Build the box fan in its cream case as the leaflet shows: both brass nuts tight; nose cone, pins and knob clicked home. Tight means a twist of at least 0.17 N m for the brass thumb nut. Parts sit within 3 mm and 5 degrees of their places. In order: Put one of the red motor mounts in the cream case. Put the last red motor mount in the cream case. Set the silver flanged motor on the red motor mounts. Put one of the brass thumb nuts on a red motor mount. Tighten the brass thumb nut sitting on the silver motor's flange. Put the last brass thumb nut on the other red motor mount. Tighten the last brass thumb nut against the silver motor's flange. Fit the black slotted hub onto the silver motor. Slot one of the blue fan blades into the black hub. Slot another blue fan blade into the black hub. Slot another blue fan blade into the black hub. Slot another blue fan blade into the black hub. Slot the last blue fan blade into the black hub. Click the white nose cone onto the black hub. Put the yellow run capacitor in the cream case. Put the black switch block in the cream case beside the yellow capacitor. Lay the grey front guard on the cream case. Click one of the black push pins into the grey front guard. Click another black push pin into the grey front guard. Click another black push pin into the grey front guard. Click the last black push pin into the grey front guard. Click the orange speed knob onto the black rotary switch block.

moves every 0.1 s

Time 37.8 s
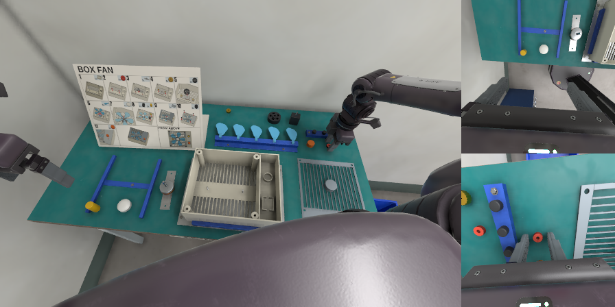C558 R597661360500600500490500400034e611551299 L404591292500600501599500488110e378513222

hold
hold
R500499499500500500473
hold
hold
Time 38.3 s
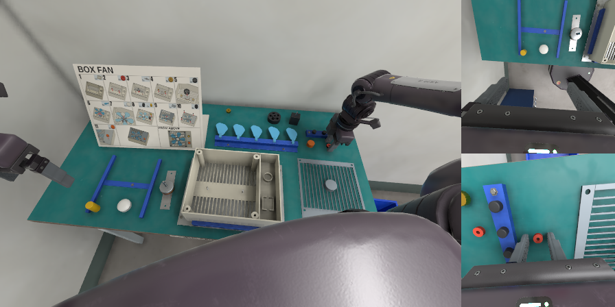C558 R597662360500600500490500400033e611551299 L404591292500600501599500488110e378513222

hold
hold
hold
R499496499
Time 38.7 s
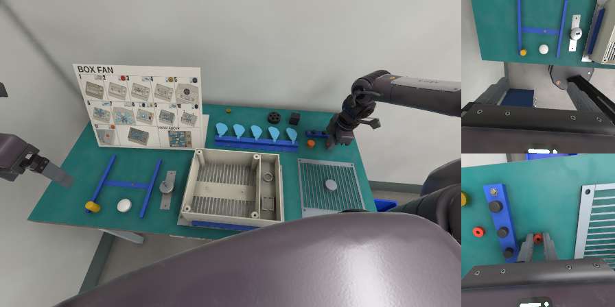C558 R597662360500600500490500400017e611551299 L404591292500600501599500488110e378513222

R499486499
R499473498
R498459497
R495450497
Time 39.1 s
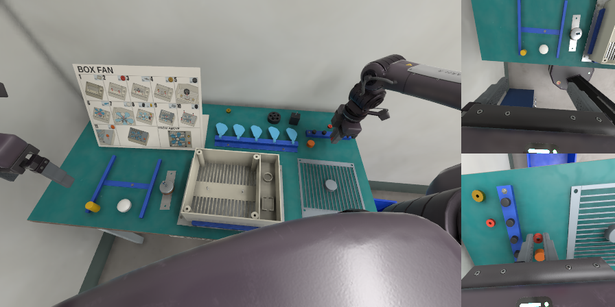C558 R597648360499600501490501400017e614549295 L404591292500600501599500488110e378513222

R485450493
R474456488
R462470484
R454483481
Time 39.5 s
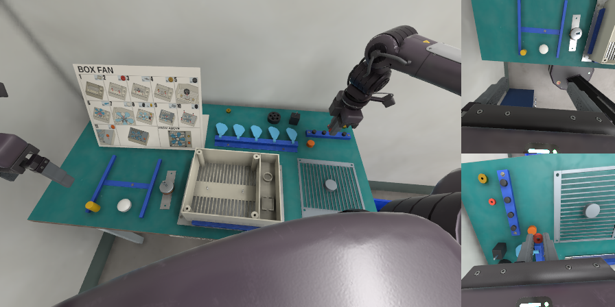C558 R584632355500600501490501400017e616547291 L404591292500600501599500488110e378513222

R450492479499500500500
R449497479e490492514
R448499478
R449498479
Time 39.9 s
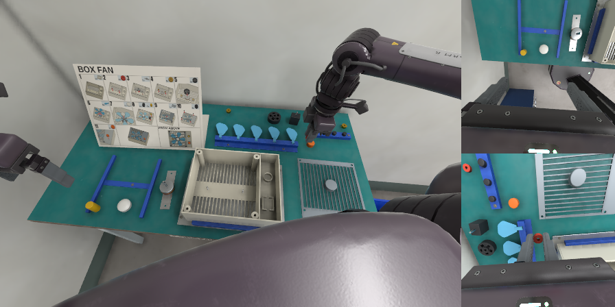C558 R561631346500600500490500400017e613544296 L404591292500600501599500488110e378513222

R450500478
R450500478
R449499478e472488528
R449499479e469484529
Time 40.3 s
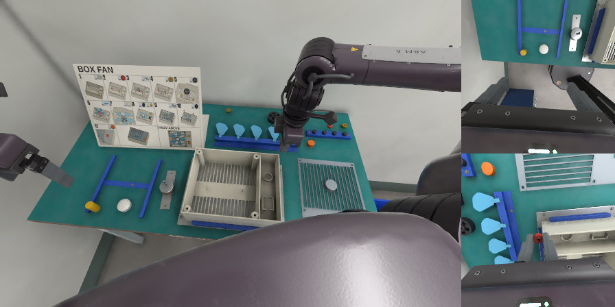C558 R539630337500600500490500400017e604541306 L404591292500600501599500488110e378513222

R450499480e466489528
R450500478e460493528
R450499478e455487526
R450499479e451486523
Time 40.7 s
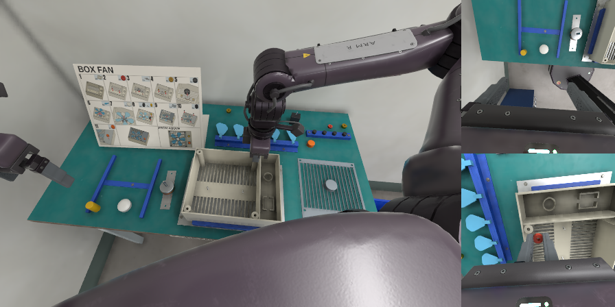C558 R516631328500600500490500400017e587536319 L404591292500600501599500488110e378513222

R451499479
R451499479
R451499479
R451501479
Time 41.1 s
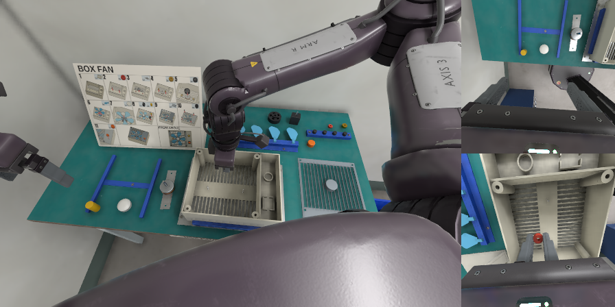C558 R494630319500600500490500400017e565534326 L404590292500600501599500488110e379513222

R455508481e449505506
R462516484
R478528490
R493537496
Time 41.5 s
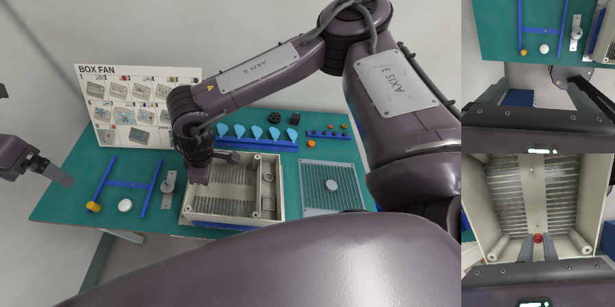C558 R481639314501600500490500400017e547540328 L404591292501600501599499488110e379513222

R501534500
R502525500
R502515499
R501507499
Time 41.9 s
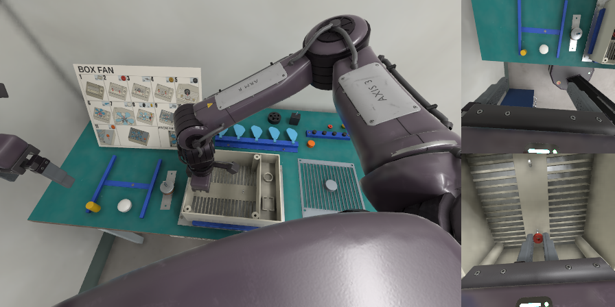C558 R480651313500600500490500400017e544547328 L404591291500600501599500488110e378513222

R501502499
hold
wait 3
R502500500
hold
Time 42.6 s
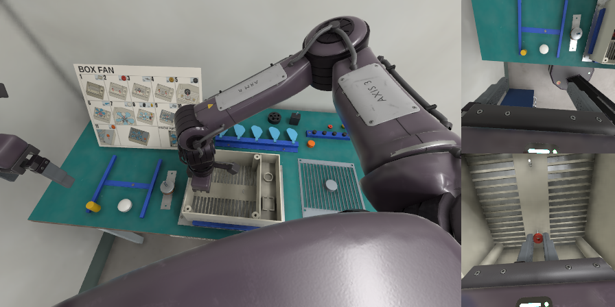C558 R480651314500600500490500400017e544548328 L404591292501600501599500488110e379513222

R502500500
hold
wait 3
R502501500
R502503500
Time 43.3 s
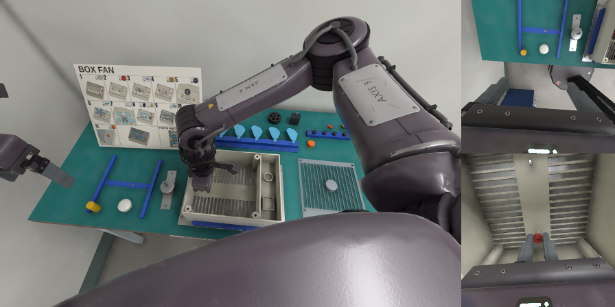C558 R481652314500600500490500400017e544548329 L404591292501600501599500488110e379513222

R501505500
R501505500
R501505499
R501505499
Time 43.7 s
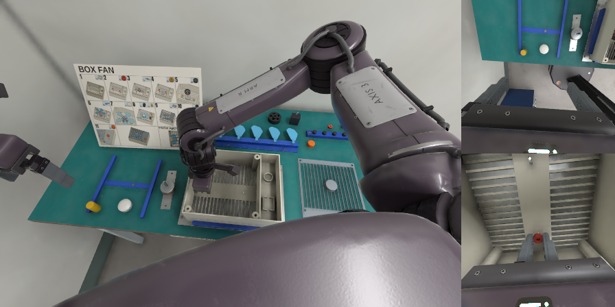C558 R481654314500600500490500400017e544549328 L404591292501600501599500488110e379513222

R501505500
R502505500
R502505499
R501505499
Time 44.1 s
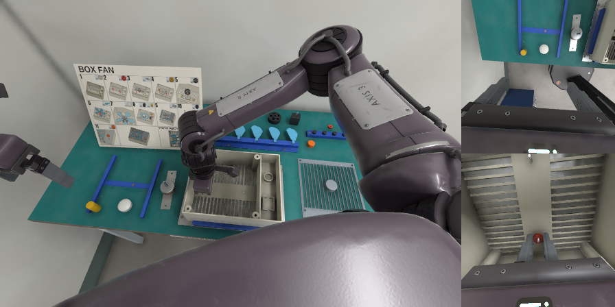C558 R481657314500600500490500400017e544551328 L404591292501600501599500488110e379513222

R501505499
R501505500
R501504500
R501502499500500500500
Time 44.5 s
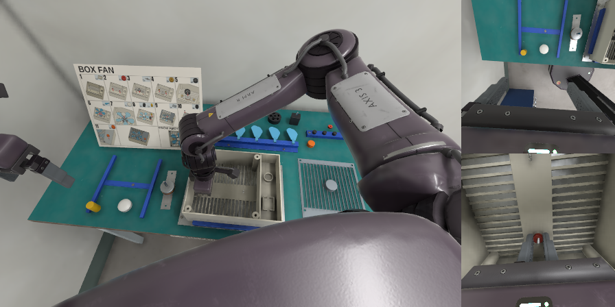C558 R481659314500600500490500400017e543552328 L404591292501600501599500488110e379513222

hold
hold
R502500499500500500510
hold
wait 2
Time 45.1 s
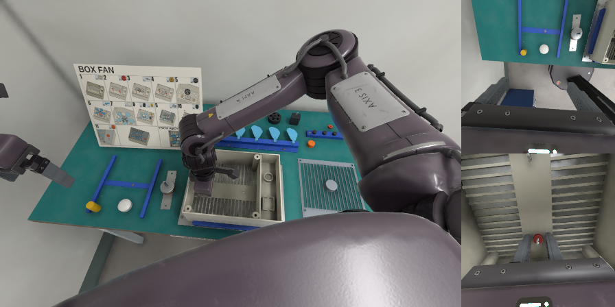C558 R481659314500600500490500400027e543552328 L404591292501600501599500488110e379513222

R501497500
R500486500
R500474500
R501461499
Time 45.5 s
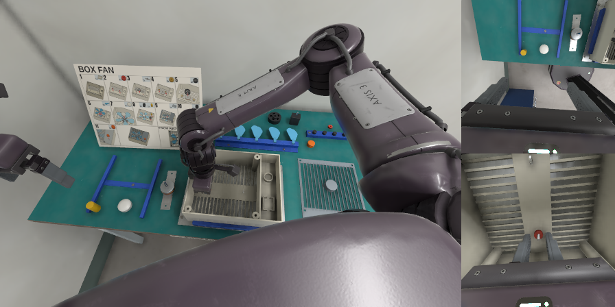C558 R481653314500600500490500400027e544549328 L404591292501600501599500488110e379513222

R503452500
R511452505e516465498
R522460511e524463496
R534476518e534476495
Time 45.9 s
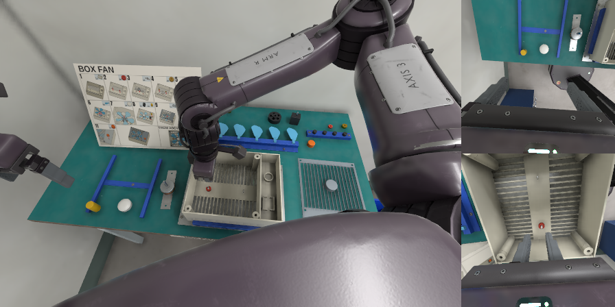C558 R484635316500600500490500400027e553535328 L404591292501600501599499488110e379513222

R544492523e543491495
R547499526e545498493
R548500527500500500503e544500490
R547500526e540502488
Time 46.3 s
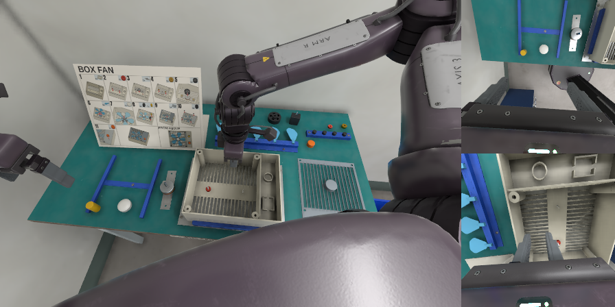C558 R505632328500600500490500400027e573533324 L404591292501600501599500488110e378513222

R546499525e537502486
R547499526e535501484
R547500526
R547499525
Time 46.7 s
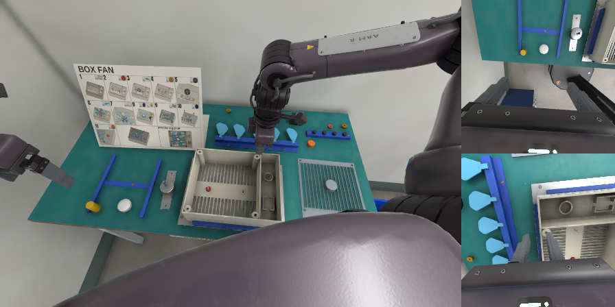C558 R525631340499600500490500400030e590533317 L404591292501600501599500488110e378513222

R547499525
R546499526
R546500525e516501487
R546500525
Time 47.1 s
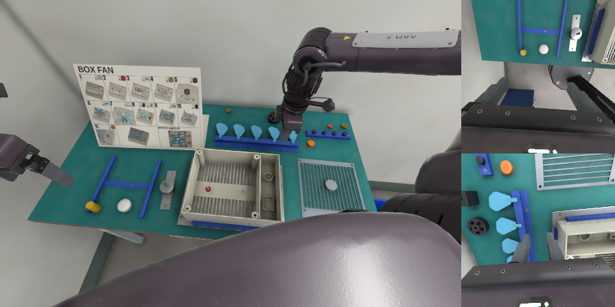C558 R546631351499600500490500400030e601535309 L404591292500600501599500488110e378513222

R546499526
R546499526
R546499525
R546500525
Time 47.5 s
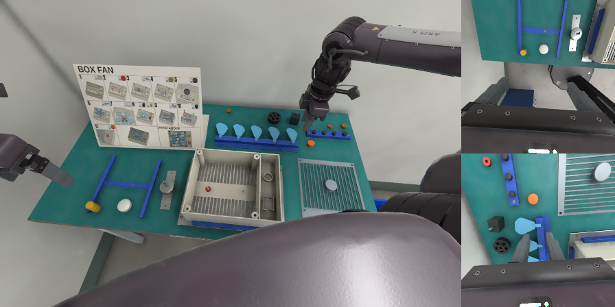C558 R567631363499600500490500400030e605537305 L404591292500600501599500488110e378513222

R545499525
R545499526
R545500525500500499503
R545503525
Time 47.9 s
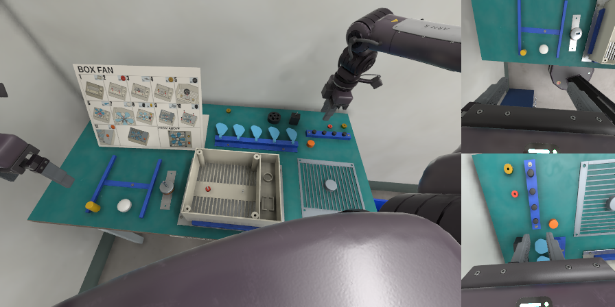C558 R587632375500600499490499400030e603538307 L404591292500600501599500488110e378513222

R542508524
R536519520e481518519
R529529515e478528519
R519536509e478532516
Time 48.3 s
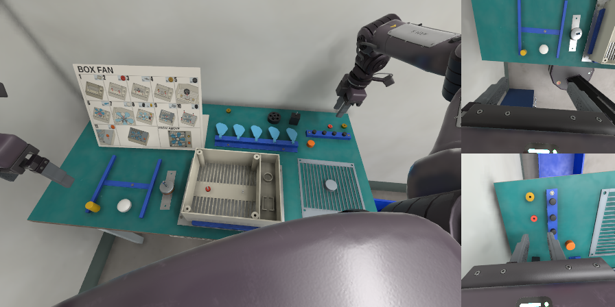C558 R604640384500600499490499400033e595545314 L404590292500600501599500488110e378513222

R509538505e480531513
R503532501e484524508
R500523499e488517505
R499512498e491510503
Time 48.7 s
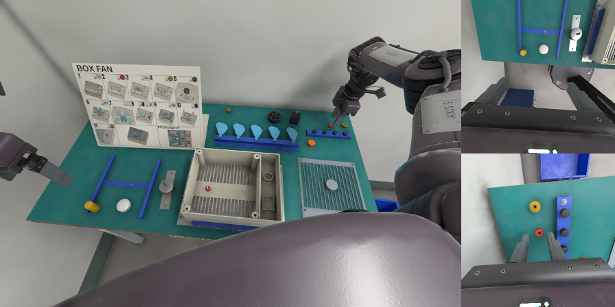C558 R606654386500600499490499400033e589555318 L404590291500600501599500488110e378513221

R499506498e493507502
Re495504501
hold
hold
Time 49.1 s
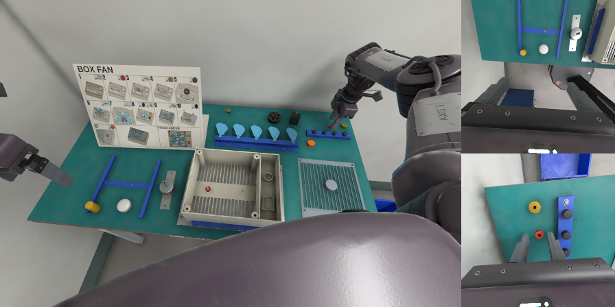C558 R606656386500600500490500400033e588557318 L404591291500600501599500488110e378513222

hold
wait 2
R498498497
R497498496
hold
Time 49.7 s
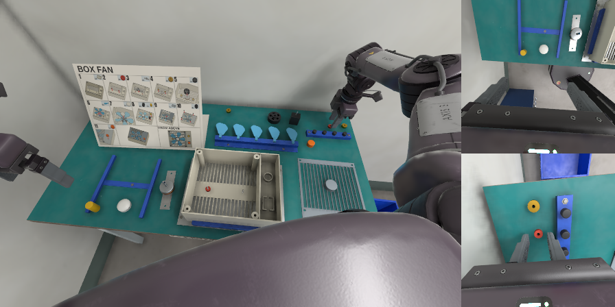C558 R606656386500600499490500400033e589556318 L404591291500600501599500488110e378513222

hold
hold
R499505498
R499511498
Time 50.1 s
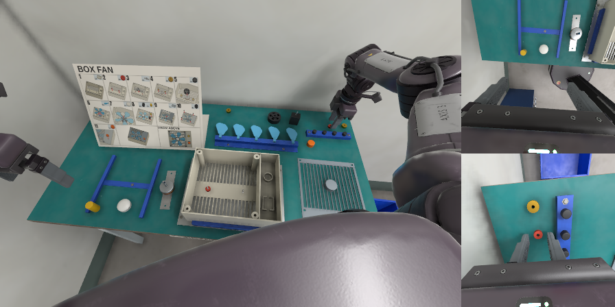C558 R606658386500600499490499400033e589557318 L404591292500600501599500488110e378513222

R499511498501500500500
R499507498
R499504498
R499502498
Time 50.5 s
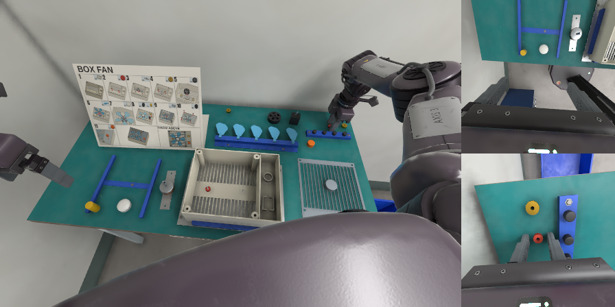C558 R606661385500600500490500400033e588560318 L404591291500600501599500488110e378513222

R499500498
hold
R499499498500500500474
hold
hold
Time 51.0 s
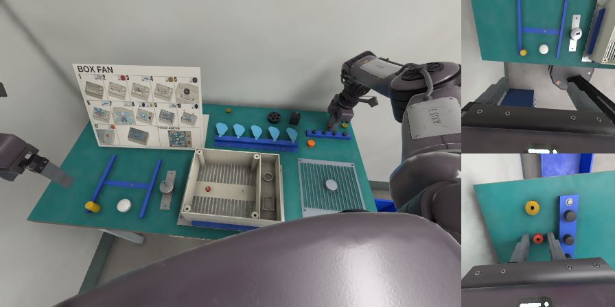C558 R606662385500600500490500400033e587560318 L404591291500600501599500488110e378513222

hold
hold
hold
hold
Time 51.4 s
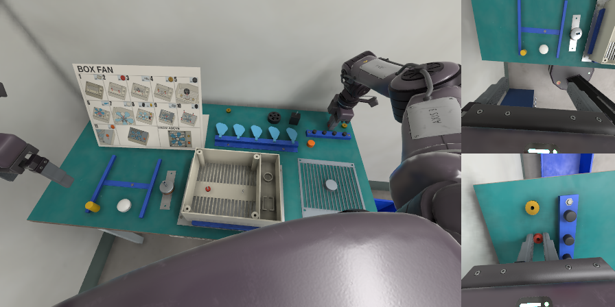C558 R606662385500600500490500400016e587560318 L404591291500600501599500488110e378513222

hold
R500496498
R500486498
R499473498
R498460497
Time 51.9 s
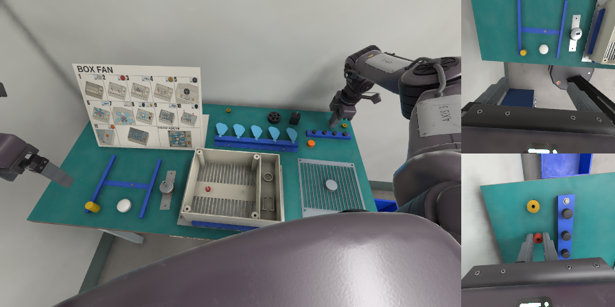C558 R606656385500600500490500400016e590556317 L404591291500600501599500488110e378513221

R495451495
R488451488
R480456482
R470468475
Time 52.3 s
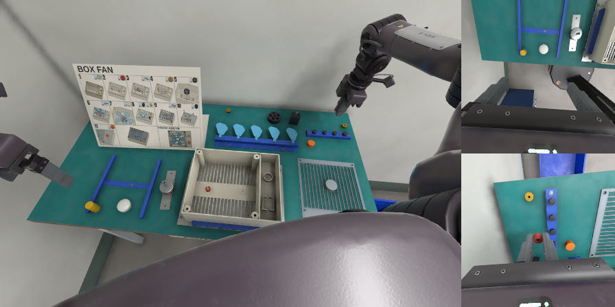C558 R601636382500600501490501400016e601545310 L404591291500600501599500488110e378513222

R462480470
R459491467
R458497466
R457500466
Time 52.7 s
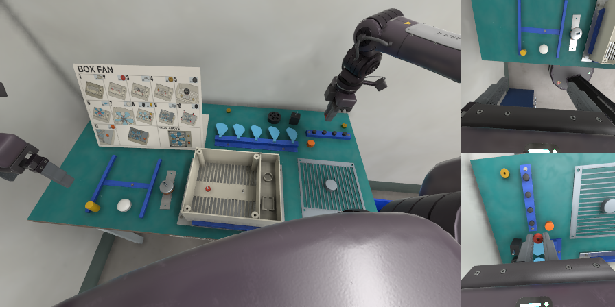C558 R586630370501600501490501400016e609544301 L404591292500600501599500488110e378513222

R457500466e504499495
R458500465e500498499
R458499466e497499503
R458500466e496499505
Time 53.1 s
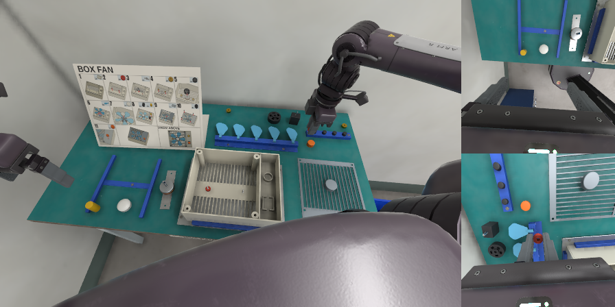C558 R565631354501600501490501400016e611544299 L404591292500600501599500488110e378513222

R457500466
R458500466
R458499466
R458499466e483492518
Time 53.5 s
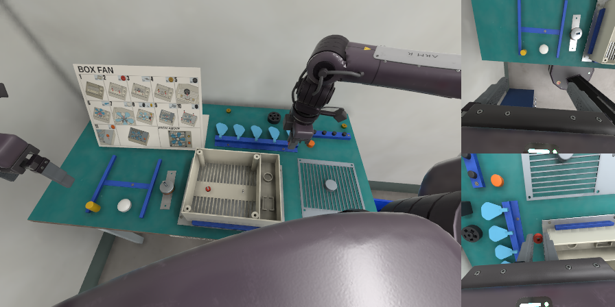C558 R548631341501600501490501400016e607544304 L404591292500600501599500488110e378513222

R459500466e477488521
R459499467e473490523
R458499467e467489525
R458500466e463485525
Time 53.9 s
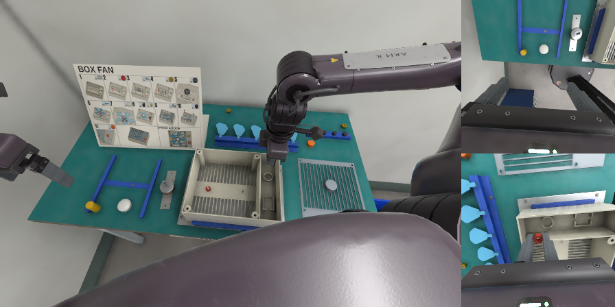C558 R527631325501600501490501400016e596539314 L404591292500600501599500488110e378513222

R460501467
R464509471
R470519475
R483530485
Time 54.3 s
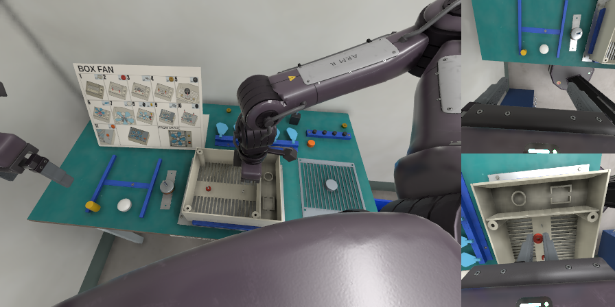C558 R511635312501600500490500400016e578538323 L404591292500600501599500488110e379513222

R495536495
R501532500
R502523500
R502514499
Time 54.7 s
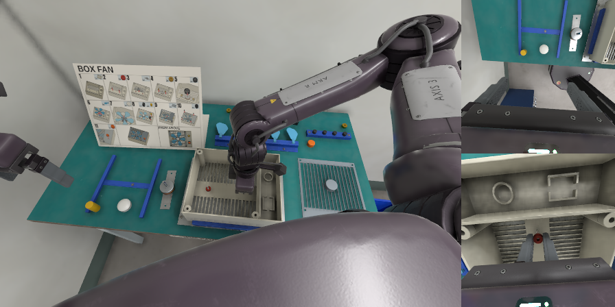C558 R510649311500600500490500400016e573546325 L404591292500600501599500488110e378513222

R501507499
R501503500
hold
hold
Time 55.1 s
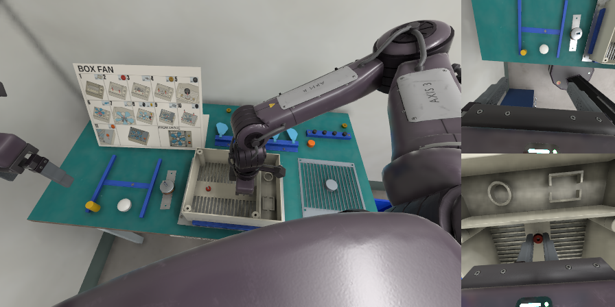C558 R510651311500600500490500400016e573547326 L404591292501600501599500488110e378513222

R501499499
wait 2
R501500500
R502500501
R502500500
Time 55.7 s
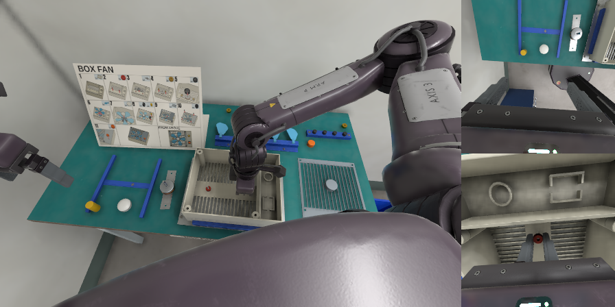C558 R510651311500600500490500400016e574547325 L404591292501600501599500488110e379513222

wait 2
R501500499
R501501499
R502503499
R502504499
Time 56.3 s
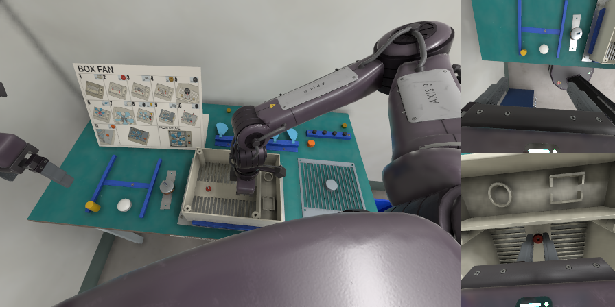C558 R510652311500600500490500400016e574548325 L404591292501600501599500488110e379513222

R501505500
R500505500
R501500499
hold
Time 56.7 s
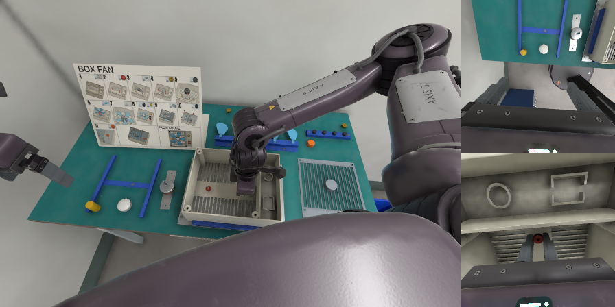C558 R511653311500600500490500400016e574549326 L404591292501600501599500488110e378513222

R500500500
hold
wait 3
R501499499
R501498499
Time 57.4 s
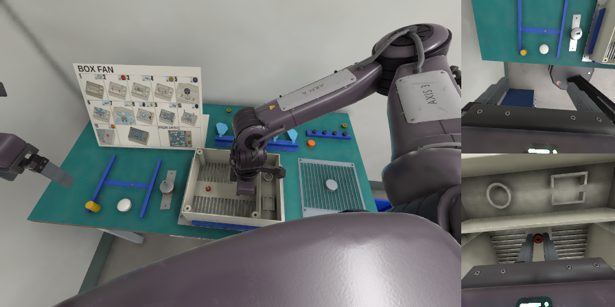C558 R511653311500600500490500400016e574549325 L404591292501600501599500488110e378513222

R500498499
hold
R500501499
R500503499
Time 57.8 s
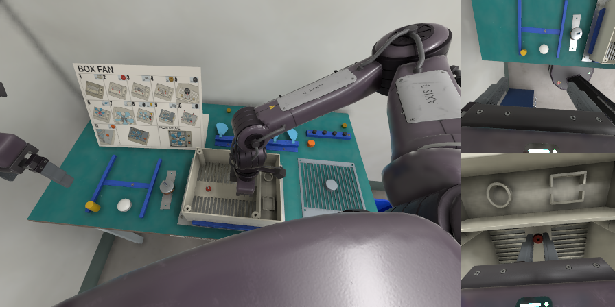C558 R510652311500600500490500400016e574549326 L404591292501600501599500488110e378513222

R501505499
R501505499
R501505499
R501505499
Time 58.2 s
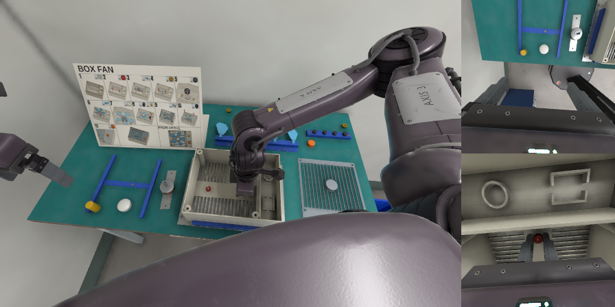C558 R510655311500600500490500400016e573550326 L404591292501600501599500488110e379513222

R501505499
R501505499
R501505499
R501505499
